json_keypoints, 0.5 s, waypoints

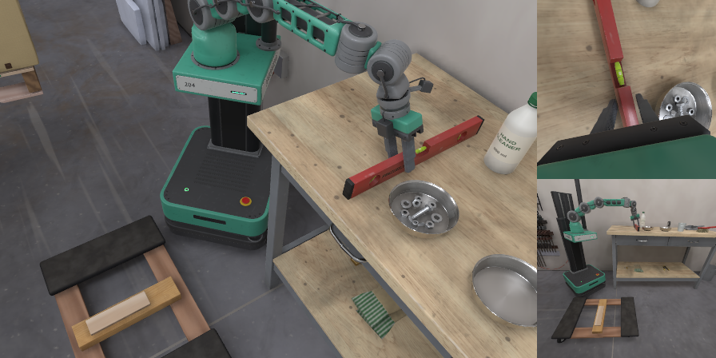R 484 600 931, 9 34 -94, 67 67 31, 41. Camera 1275 422 1669, -66 -12 -74, -22 98 4
{"arm": {"points": [473.3, 559.4, 1043.9, 463.7, 579.3, 922.1, 504.8, 620.3, 940.8]}}

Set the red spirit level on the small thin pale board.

{"arm": {"points": [473.3, 560.1, 1044.0, 477.5, 593.7, 928.4, 491.7, 607.8, 934.9]}}
